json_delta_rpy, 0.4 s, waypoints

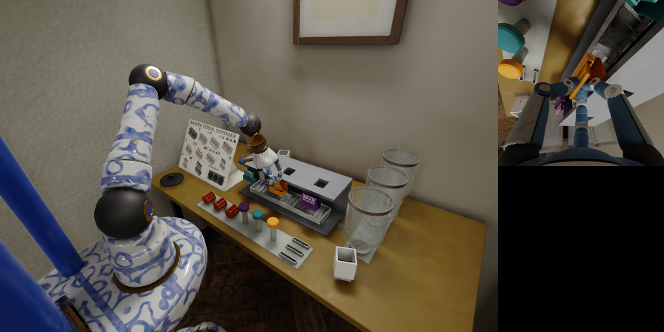R 571 -44 168, 21 -21 -96, 97 -9 23, 2, tips 0 -12 147, 6 5 146, -6 5 146. Base. Camera -80 -476 716, 65 55 -52, 60 -79 -8

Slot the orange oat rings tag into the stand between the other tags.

{"arm": {"position": {"x": 8.5, "y": 4.1, "z": -1.7}, "rotation": {"roll": 1.6, "pitch": 0.2, "yaw": 0.5}, "grip": 0.00, "thumb": {"thumb_x": 0.0, "thumb_y": 12.7, "thumb_z": -6.8}, "index": {"index_x": -12.5, "index_y": -8.5, "index_z": -8.8}, "middle": {"middle_x": 12.3, "middle_y": -8.7, "middle_z": -8.7}}, "base": {"forward": 0.3, "left": 0.0, "turn_left": 0.0}}
